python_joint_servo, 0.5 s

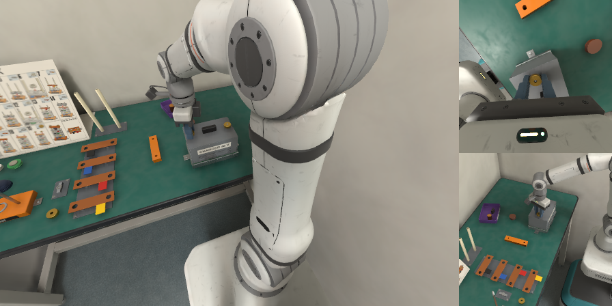R joints -13 5 114 0 61 122, 466 95 123, 0 0 -100, 95 -33 0, 24. Torso joints 348. Camera -4 124 555, 60 -22 -77, -34 -94 0
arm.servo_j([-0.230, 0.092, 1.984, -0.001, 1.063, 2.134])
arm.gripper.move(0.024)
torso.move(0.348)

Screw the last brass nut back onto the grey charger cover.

arm.servo_j([-0.233, 0.091, 1.990, -0.005, 1.058, 2.475])
arm.gripper.move(0.039)
